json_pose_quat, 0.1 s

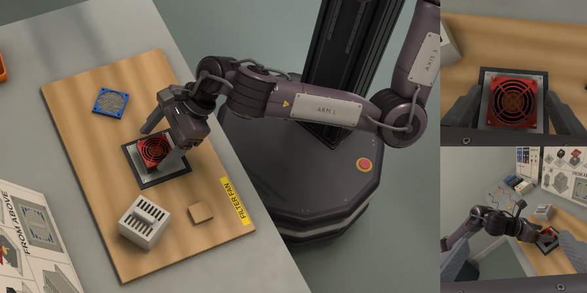R 383 -221 342, 53 79 -31, 67 -62 -41, 110. L 565 -14 59, 55 -22 -80, -37 -93 0, 78. Base. Camera 1061 514 1276, -41 -31 -86, -69 72 7
{"right": {"position": [0.383, -0.221, 0.342], "rotation": [0.384, -0.780, -0.211, -0.446], "gripper": 0.110}, "left": {"position": [0.565, -0.014, 0.059], "rotation": [0.057, 0.933, -0.180, 0.308], "gripper": 0.078}, "base": [0.000, 0.000, 0.000]}

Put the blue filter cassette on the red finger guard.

{"left": {"position": [0.563, -0.024, 0.086], "rotation": [0.067, 0.925, -0.208, 0.309]}}
